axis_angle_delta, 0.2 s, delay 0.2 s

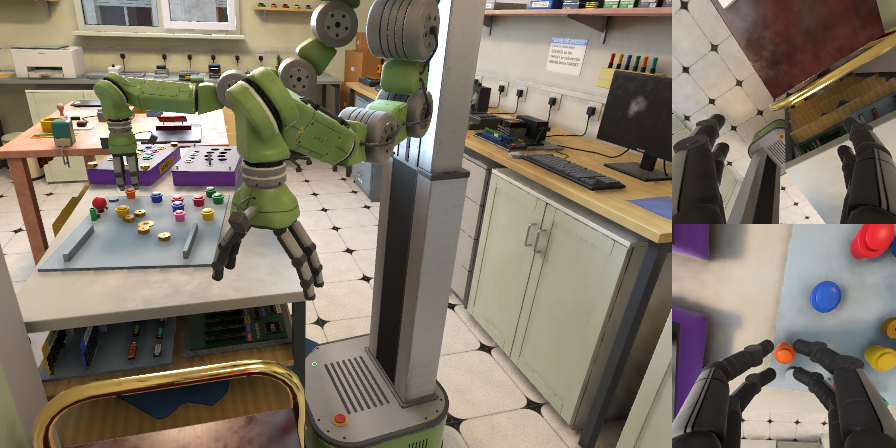R 649 -290 52, 0 0 -100, 2 100 0, 20, tips 19 -18 147, 18 18 147, -18 18 147, -18 -18 147. L 417 463 138, 0 0 -100, 79 -62 0, 126, tips 18 74 147, 18 -74 147, -18 -74 147, -18 74 147. Base. Camera 536 1050 494, -33 -85 -41, -94 34 3

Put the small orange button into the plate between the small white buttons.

right position: 0.0 0.0 -2.2; rotation: 0.12 -0.91 0.39 0.1; gripper: 1.4; thumb: 0.0 0.4 0.0; index: 0.0 -0.4 0.0; middle: 0.0 -0.4 0.0; ring: 0.0 0.4 0.0
left position: 0.0 0.0 0.0; rotation: 0.79 0.61 -0.03 0.1
base: 0.0 0.0 0.0
